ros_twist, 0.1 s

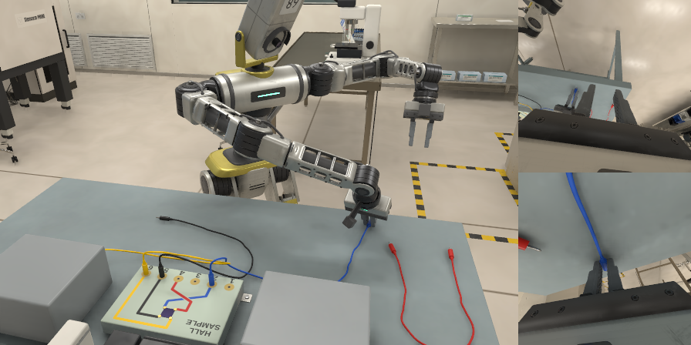R 470 128 15, -28 42 -87, -83 -56 0, 11. L 375 375 164, 30 -30 -91, 71 71 0, 34. Base. Camera 1210 -574 684, -80 39 -46, 45 89 -2

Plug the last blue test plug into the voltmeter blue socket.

right_twist: {linear: {x: 0.000, y: -0.001, z: 0.030}, angular: {x: 0.00, y: 0.00, z: 0.00}}
right_gripper: {position: 0.000}
left_twist: {linear: {x: 0.000, y: 0.000, z: 0.000}, angular: {x: 0.00, y: 0.00, z: 0.00}}
left_gripper: {position: 0.034}
cmd_vel: {linear: {x: 0.000, y: 0.000}, angular: {z: 0.00}}
